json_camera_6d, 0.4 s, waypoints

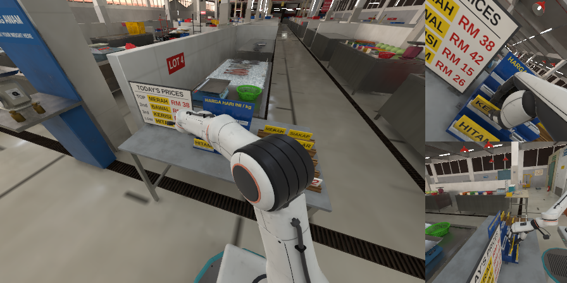R -46 -63 855, 16 52 84, 28 -84 47, 3, tips 22 53 176, 34 78 178, 9 78 178, -15 61 79, -31 60 73. Base. Head 20 42. Camera 637, 0 -75 -67
{"arm": {"position": [-0.046, -0.063, 0.855], "rotation": [-0.946, -0.161, 0.281, 0.282, -0.836, 0.470], "gripper": 0.003, "thumb": [0.022, 0.053, 0.176], "index": [0.034, 0.078, 0.178], "middle": [0.009, 0.078, 0.178], "ring": [-0.015, 0.061, 0.079], "little": [-0.031, 0.060, 0.073]}, "base": [0.000, 0.000, 0.000], "head": [0.350, 0.727]}

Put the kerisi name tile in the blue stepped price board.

{"arm": {"position": [-0.044, -0.059, 0.858], "rotation": [-0.955, -0.200, 0.221, 0.284, -0.836, 0.470], "gripper": 0.000, "thumb": [0.023, 0.064, 0.173], "index": [0.033, 0.072, 0.176], "middle": [0.009, 0.072, 0.175], "ring": [-0.015, 0.062, 0.079], "little": [-0.031, 0.060, 0.073]}, "base": [0.000, 0.000, 0.000], "head": [0.347, 0.727]}
